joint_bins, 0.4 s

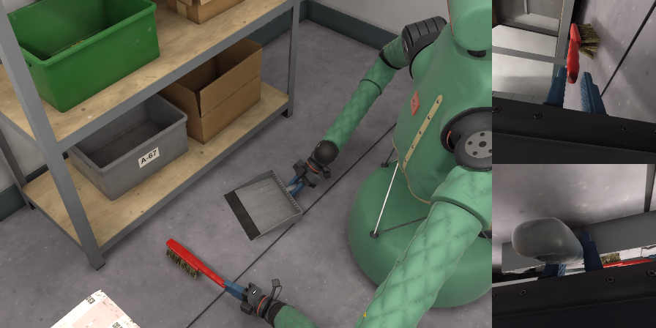R joints -17 53 -38 123 -5 -38 46, 448 -250 30, 64 27 -72, -39 92 0, 22. L joints 60 45 -122 94 100 53 59, 699 169 65, 79 -61 -7, -5 5 -100, 22. Torso joints 135. Camera 664 1032 1548, -2 -69 -73, -100 5 -2

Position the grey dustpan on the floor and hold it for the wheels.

116 131 138 135 121 125 137 0 126 127 132 130 130 128 144 1 128
